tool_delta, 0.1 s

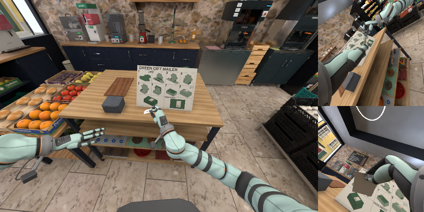R -35 380 377, -51 39 77, -3 -90 44, 0, tips 13 34 104, 17 42 105, 3 46 104. L -293 425 215, 21 96 19, -72 28 -63, 24, tips 47 -87 63, 22 -119 84, 4 -129 86. Base. Camera 1418, 0 67 74, 100 -1 0

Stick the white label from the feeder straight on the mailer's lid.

R500500500t501504499i499496498m500498499 L500500500500500500499t500500501i500500499m500500500 B484438512
